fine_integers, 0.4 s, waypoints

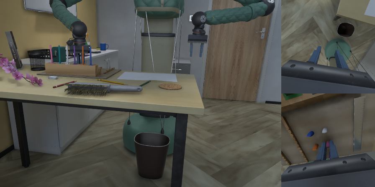R 579 -377 770, 0 0 -100, 1 -100 0, 12. L 383 291 842, 0 0 -100, 0 -100 0, 46. Base. Camera 1739 190 958, -95 -17 -27, -18 98 2
57949,-37698,76950,-31396,-88,-17,1212,38296,29060,84191,31383,21,-48,4562,0,0,0

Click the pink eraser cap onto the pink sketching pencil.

63108,-41463,85890,-30674,-69,-6646,17,38274,29062,84203,31365,22,-58,4562,2,-1,0
